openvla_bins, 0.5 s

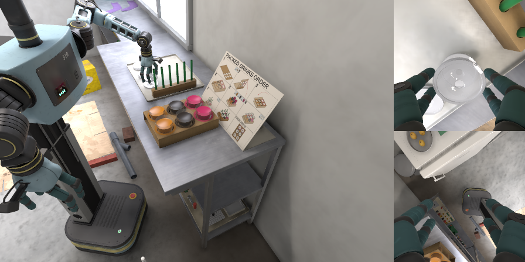R -334 161 558, -1 71 70, -100 -5 3, 84, tips 18 -50 132, 19 50 131, -19 50 131, -19 -50 131. L -275 -321 1385, -1 71 70, -31 67 -68, 77, tips 19 46 131, 19 -46 131, -19 -48 131, -19 48 131. Base. Camera 1698, 1 -71 -70

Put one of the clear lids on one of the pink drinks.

128 128 128 128 128 128 192 128 128 128 128 128 128 128 128 128 128 128 128 142 81 59 128 128 128 140 128 128 128 128 128 128 128 128 128 128 128 128 128 128 128
